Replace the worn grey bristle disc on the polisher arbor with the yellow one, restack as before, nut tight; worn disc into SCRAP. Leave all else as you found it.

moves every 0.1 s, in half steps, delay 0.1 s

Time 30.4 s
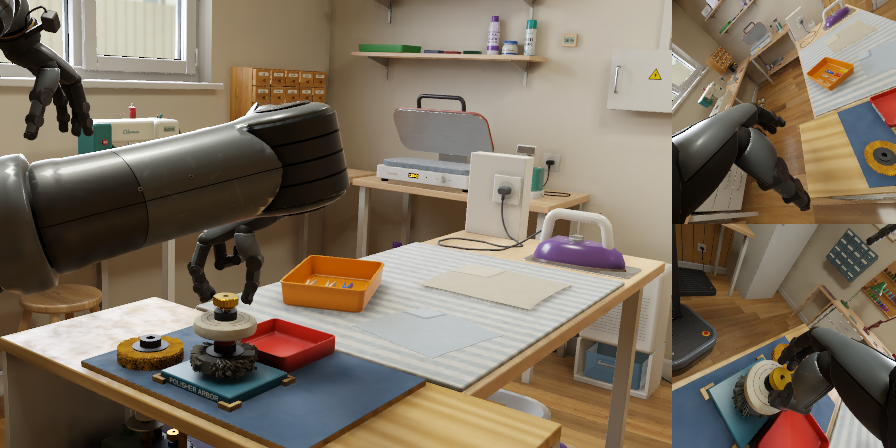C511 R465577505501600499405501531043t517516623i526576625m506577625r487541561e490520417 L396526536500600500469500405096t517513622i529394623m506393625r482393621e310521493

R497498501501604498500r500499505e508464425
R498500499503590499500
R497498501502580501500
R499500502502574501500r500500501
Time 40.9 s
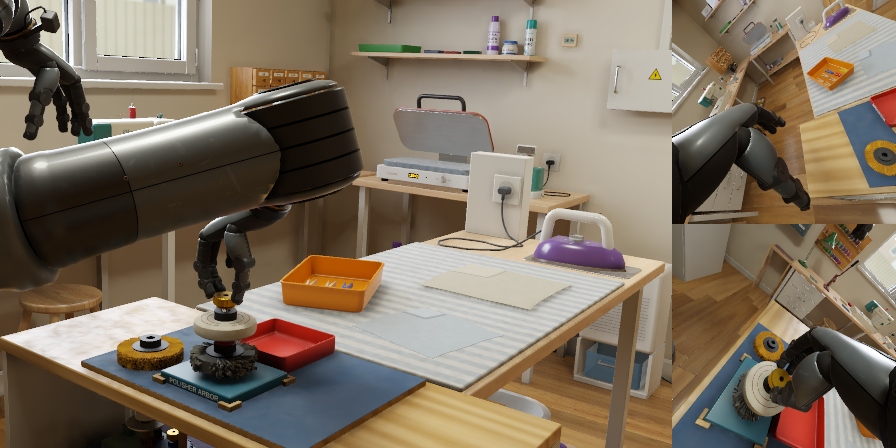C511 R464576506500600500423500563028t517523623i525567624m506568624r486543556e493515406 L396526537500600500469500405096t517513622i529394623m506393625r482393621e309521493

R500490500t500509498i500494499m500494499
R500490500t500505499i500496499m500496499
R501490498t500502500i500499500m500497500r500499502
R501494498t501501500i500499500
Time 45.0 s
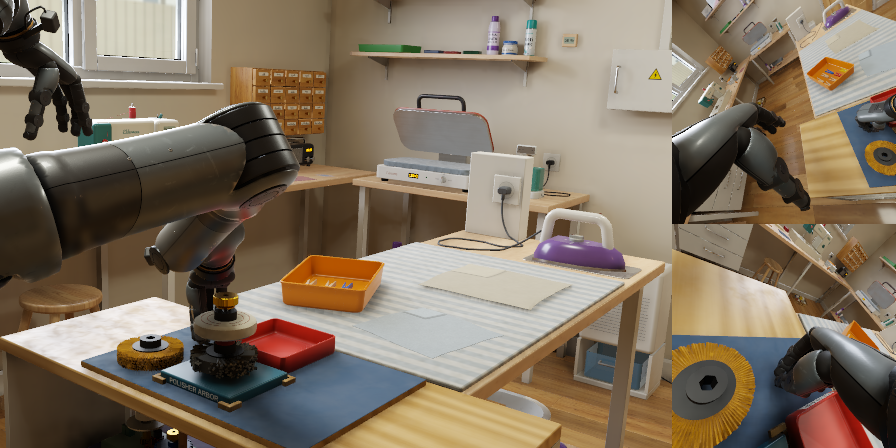C511 R449606542500600500482500598000t517541624i524553624m506550624r487541561e477522438 L396526536500600500469500405096t517513622i529394623m506393625r482393621e309521493

R500474500t500499499i500502500m500503500r500500501
R500448500t500487500i501513501m500515501r500499503e499468490
R499426497t500476501i502520501m500523502r500499505
R498408499t500476500i502522500m500524500r500499505
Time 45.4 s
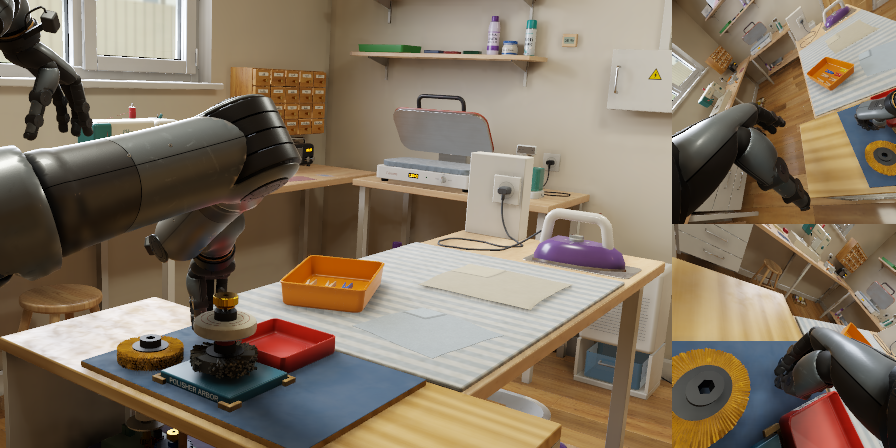C511 R449600542499600500482500598001t517539623i524557625m506555624r487541562e478519437 L396526537500600500469500405096t517513622i529394623m506393625r482393621e309521493

R499396497r500500503
R502394492e501458475
R506400487500502500500t500498500m500502500e502458473
R507426481500512500500
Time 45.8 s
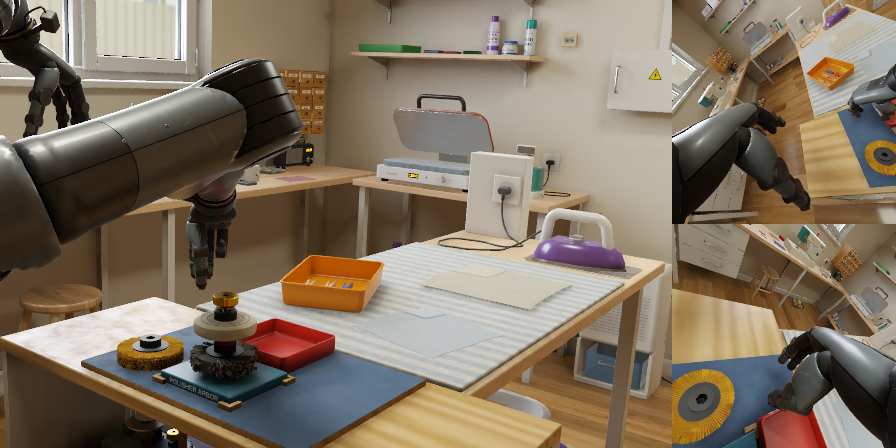C511 R449578541500600500483500598046t517516623i526578625m506578624r487540567e478510432 L396526537500600500469500405096t517513622i529394623m506393625r482393621e309521493

R508456475498524499500
R510476476498532499500
R510486480500536500500
R509492482500536500500
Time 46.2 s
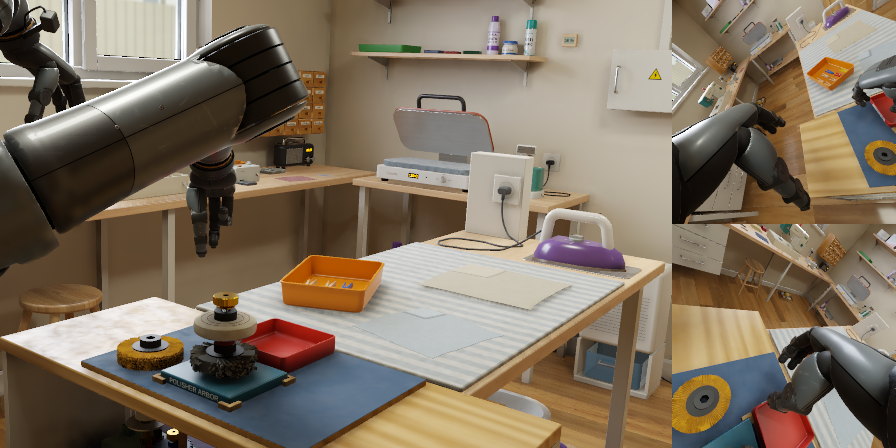C511 R451566536500600500498500600047t517515623i526579625m506579625r487540567e480504426 L396526536500600500469500405096t517513622i529394623m506393625r482393621e309521493

R508494479500536500500
R510494476500536500500
R510496476498536499500e495484490
R511498474498538499500
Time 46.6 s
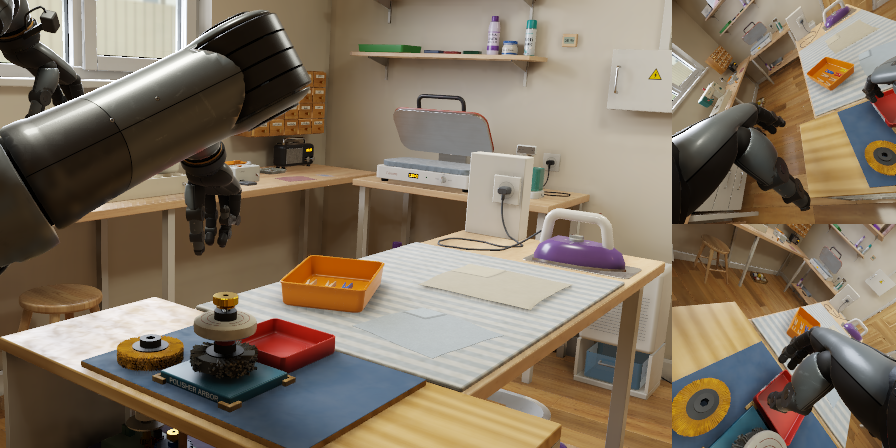C511 R453565531500600501526499597047t517515624i526579625m506579625r487540567e480501423 L396526536500600500469500405096t517513622i529394623m506393625r482393621e309521493

R509500473500538500500
R510500471500536500500
R512500472498536499500
R512500472498536499500
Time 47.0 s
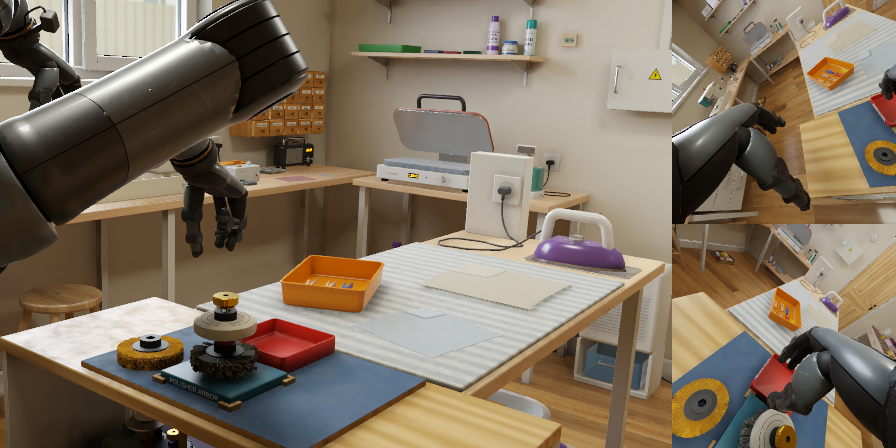C511 R456564525500600501552500585047t517515624i526579625m506579625r487540567e479499421 L396526537500600500469500405096t517513622i529394623m506393625r482393621e310521493

R510502471498536499500
R510502471500536500500e494488499
R510500471500536500500e493488500
R510500471498536499500e492490502
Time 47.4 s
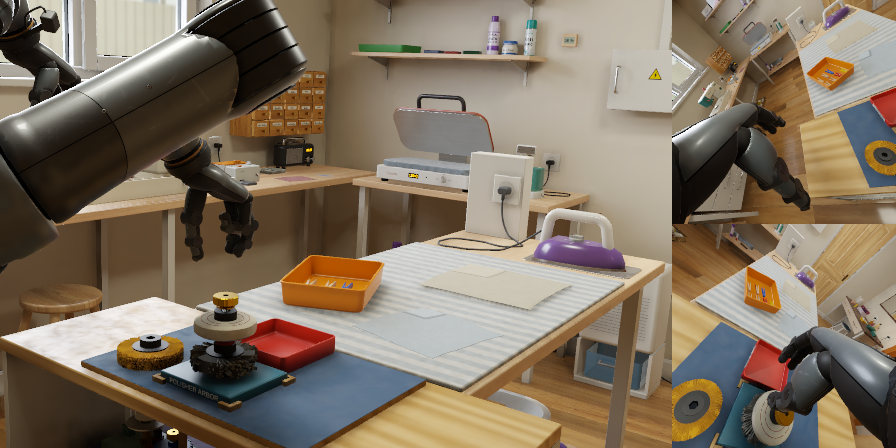C511 R458565519500600501574500567047t517515624i526579625m506579625r487540567e479497420 L396526537500600500469500405096t517513622i529394623m506393625r482393621e309521493

R510502471498536499500
R512500472498536499500
R512500472498536499500
R509500477500536500500
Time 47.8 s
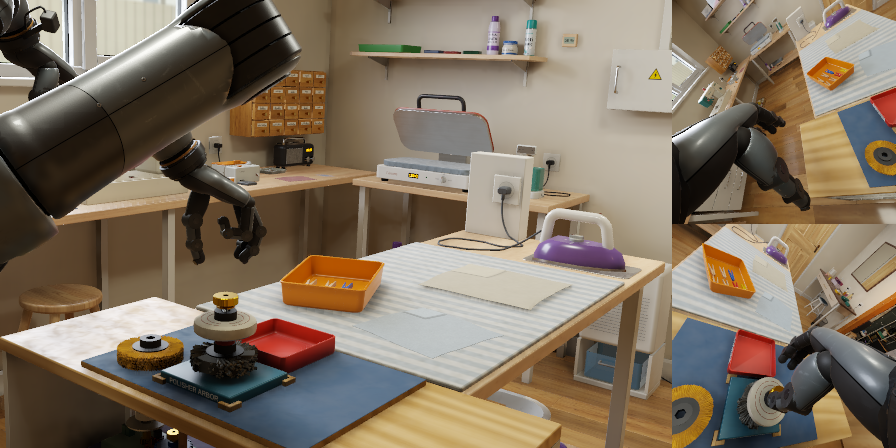C511 R461565513500600500590500544047t517515624i526579625m506579625r487540567e478496421 L396526536500600500469500405096t517513622i529394623m506393625r482393621e309521493

R506502483500534500500
R506510483498528499500
R506516483498518499500
R506522487500508500500
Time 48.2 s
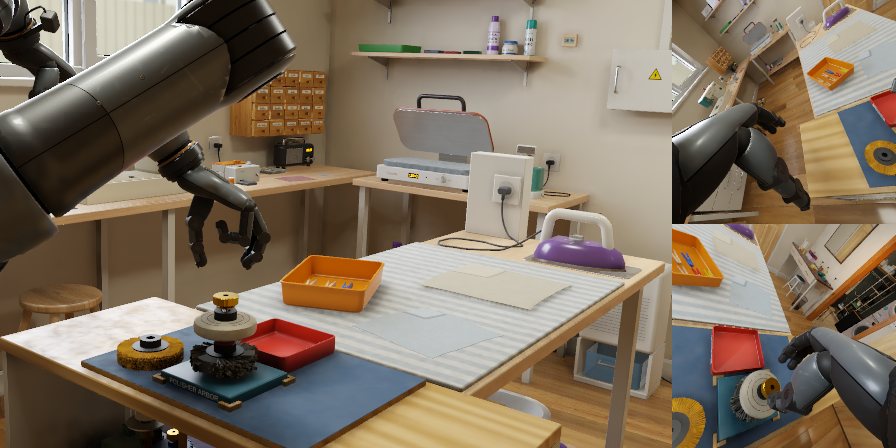C511 R463566508500600500598500520047t517515624i526579625m506579625r487540567e476495422 L396526536500600500469500405096t517513622i529394623m506393625r482393621e309521493

R503524490e499500502
R502514497e498498503
R500504500500500500500
hold
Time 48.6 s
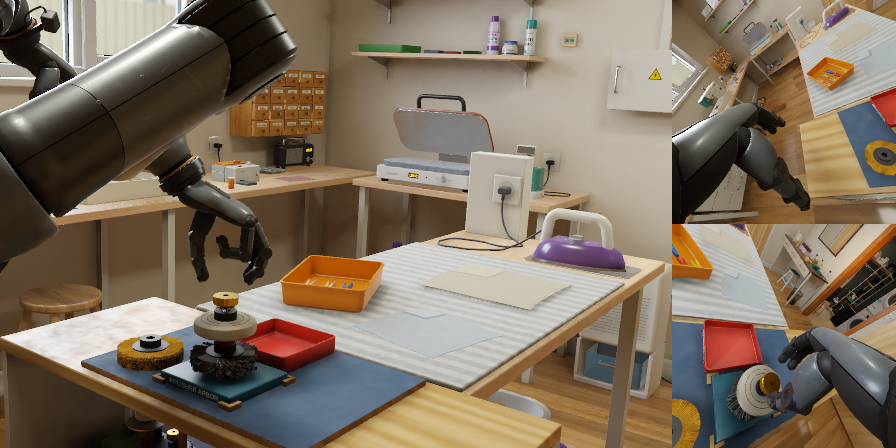C511 R464570506500600500599500516047t517515624i526579625m506579625r487540567e477496422 L396526536500600500469500405096t517513622i529394623m506393625r482393621e309521493

hold
R500498500
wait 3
R500506500
R500514500
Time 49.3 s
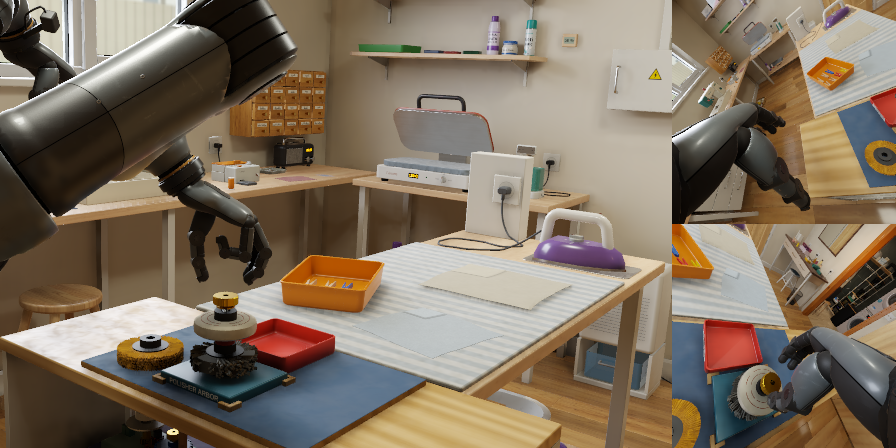C511 R464570506500600500599500516047t517515624i526579625m506579625r487540567e477496423 L396526536500600500469500405096t517513622i529394623m506393625r482393621e309521493

R500524500
R500528500
R500524500
R500518500t500504500i500497500m500497500
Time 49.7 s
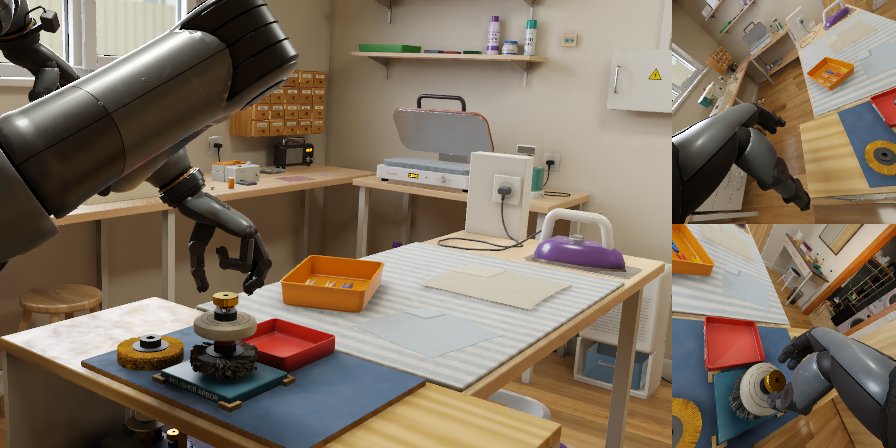C511 R464575507500600500599500516047t517515624i526579625m506579625r487540567e477497424 L396526536500600500469500405096t517513622i529394623m506393625r482393621e309521493

R500512500t500509500i499492500m500491500
Rt500505500i499494500m500494500
R501502498t501506499m500498499r500500499
Rt501513497i500494499m500495498r500500497
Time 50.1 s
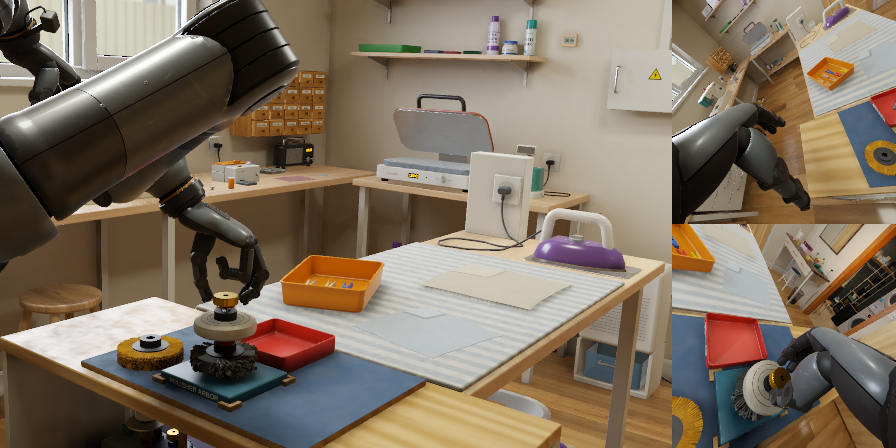C511 R464577507500600500599500516035t517521624i526572625m506572625r487540567e477498425 L396526536500600500469500405096t517513622i529394623m506393625r482393621e309521493

Rt502520495i499491498m500491497
R500500500t502520495i499492498r500500497
Ri499492498m500492498r500500497
Rt502519495i499491498r500500497
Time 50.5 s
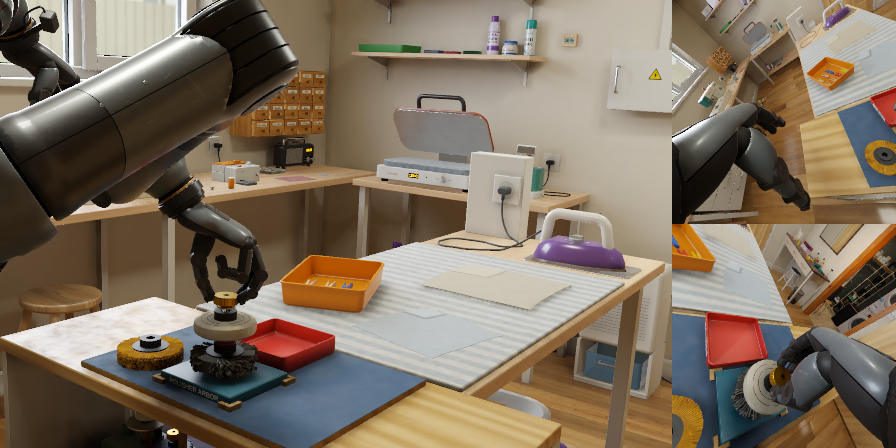C511 R464578507500600500599500516028t517525623i526570624m506570623r487540564e477498425 L396526536500600500469500405096t517513622i529394623m506393625r482393621e309521493

Rr500500497
Rm500492498r500500497
R501500498500498500500
R501500498500488500500r500501498
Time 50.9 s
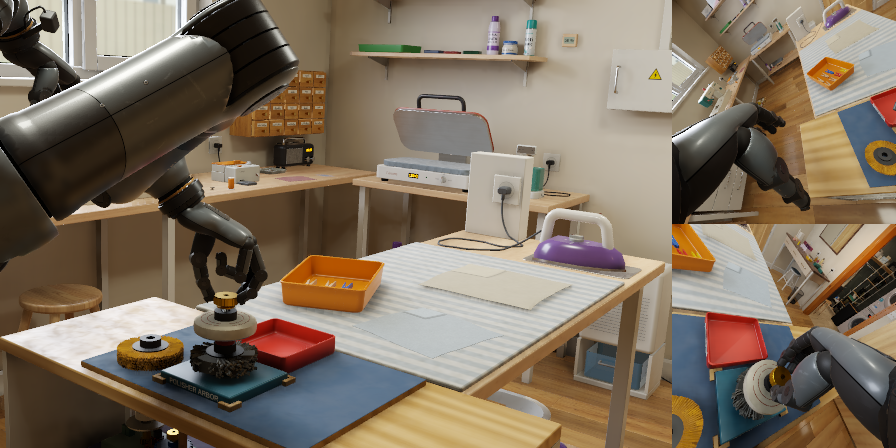C511 R464577507500600500599500516028t517525623i526569624m506570624r487540560e477498425 L396526536500600500469500405096t517513622i529394623m506393625r482393621e309521493

R500500500500472500500
R502500501500446500500e523502458
R501502498500424500500r500501499
R501500498500416500500
